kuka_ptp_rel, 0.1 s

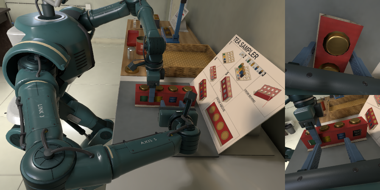R joints 76 69 -85 94 -19 63 -90, 459 -206 106, 3 96 -26, 100 -3 0, 54. L joints 112 1 -109 90 -67 73 -101, 402 -65 51, 0 0 -100, 4 100 0, 76. Torso joints 254. Base. Camera 313 -716 519, 7 80 -59, 100 -4 5

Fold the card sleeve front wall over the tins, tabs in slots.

R: PTP_REL {A1 -0.01, A2 -0.03, A3 -0.01, A4 -0.05, A5 0.00, A6 0.02, A7 -0.01}
L: PTP_REL {A1 1.20, A2 0.41, A3 1.30, A4 -0.52, A5 1.18, A6 1.76, A7 -0.61}
